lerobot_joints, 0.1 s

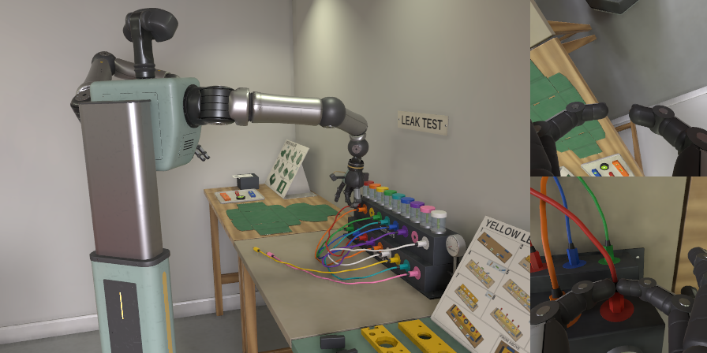R joints 78 65 -93 64 -71 10 53, 535 -538 141, 8 14 -99, 80 59 15, 0, tips 0 -12 132, 23 78 145, 0 6 133, -23 78 145. L joints 122 30 -114 123 -69 19 96, 430 125 319, 0 0 -100, -10 100 0, 20, tips 0 20 129, 23 -103 129, 0 -18 131, -23 -102 129. Torso joints 840. Base. Camera -1258 -884 628, 91 35 -20, 35 -94 -4
{"right_j1.pos": 77.8, "right_j2.pos": 64.8, "right_j3.pos": -92.8, "right_j4.pos": 63.7, "right_j5.pos": -71.1, "right_j6.pos": 10.0, "right_j7.pos": 53.1, "right_grip.pos": 0, "right_thumb_x.pos": 0.0, "right_thumb_y.pos": -12.5, "right_thumb_z.pos": 131.7, "right_index_x.pos": 23.0, "right_index_y.pos": 77.8, "right_index_z.pos": 144.9, "right_middle_x.pos": 0.0, "right_middle_y.pos": 5.7, "right_middle_z.pos": 132.9, "right_ring_x.pos": -23.0, "right_ring_y.pos": 77.9, "right_ring_z.pos": 145.4, "left_j1.pos": 121.9, "left_j2.pos": 29.7, "left_j3.pos": -114.4, "left_j4.pos": 122.5, "left_j5.pos": -68.9, "left_j6.pos": 19.0, "left_j7.pos": 95.9, "left_grip.pos": 15, "left_thumb_x.pos": 0.0, "left_thumb_y.pos": 19.5, "left_thumb_z.pos": 128.6, "left_index_x.pos": 23.0, "left_index_y.pos": -102.7, "left_index_z.pos": 129.1, "left_middle_x.pos": 0.0, "left_middle_y.pos": -17.7, "left_middle_z.pos": 130.8, "left_ring_x.pos": -23.0, "left_ring_y.pos": -102.5, "left_ring_z.pos": 129.0, "t1.pos": 839.7, "forward.pos": 0.0, "left.pos": 0.0, "turn_left.pos": 0.0}

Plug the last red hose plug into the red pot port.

{"right_j1.pos": 78.7, "right_j2.pos": 63.5, "right_j3.pos": -93.1, "right_j4.pos": 58.9, "right_j5.pos": -70.6, "right_j6.pos": 10.6, "right_j7.pos": 49.9, "right_grip.pos": 0, "right_thumb_x.pos": 0.0, "right_thumb_y.pos": 5.1, "right_thumb_z.pos": 118.9, "right_index_x.pos": 23.0, "right_index_y.pos": 78.5, "right_index_z.pos": 145.0, "right_middle_x.pos": 0.0, "right_middle_y.pos": -16.1, "right_middle_z.pos": 113.9, "right_ring_x.pos": -23.0, "right_ring_y.pos": 77.2, "right_ring_z.pos": 145.6, "left_j1.pos": 121.7, "left_j2.pos": 29.1, "left_j3.pos": -114.4, "left_j4.pos": 121.9, "left_j5.pos": -68.9, "left_j6.pos": 19.1, "left_j7.pos": 95.9, "left_grip.pos": 16, "left_thumb_x.pos": 0.0, "left_thumb_y.pos": 19.4, "left_thumb_z.pos": 128.6, "left_index_x.pos": 23.0, "left_index_y.pos": -102.4, "left_index_z.pos": 129.6, "left_middle_x.pos": 0.0, "left_middle_y.pos": -18.3, "left_middle_z.pos": 130.9, "left_ring_x.pos": -23.0, "left_ring_y.pos": -102.2, "left_ring_z.pos": 129.4, "t1.pos": 840.2, "forward.pos": 0.1, "left.pos": -0.1, "turn_left.pos": 0.0}
